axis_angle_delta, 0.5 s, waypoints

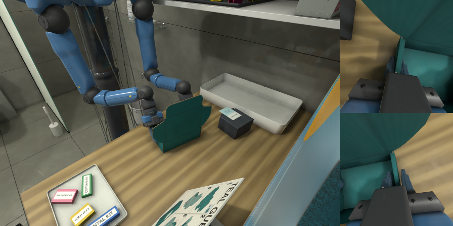R 516 -30 49, 52 -10 -85, -18 -98 1, 27. L 557 174 23, 51 -9 -85, -16 -99 1, 15. Base. Camera 1009 -358 668, -61 50 -62, 63 77 0

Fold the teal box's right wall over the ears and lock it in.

right position: -2.8 -5.8 5.3; rotation: 0.41 0.70 -0.58 3.0
left position: -0.1 0.0 0.1; rotation: -0.61 -0.79 0.06 0.2; gripper: 1.3
base: 0.0 0.0 0.0
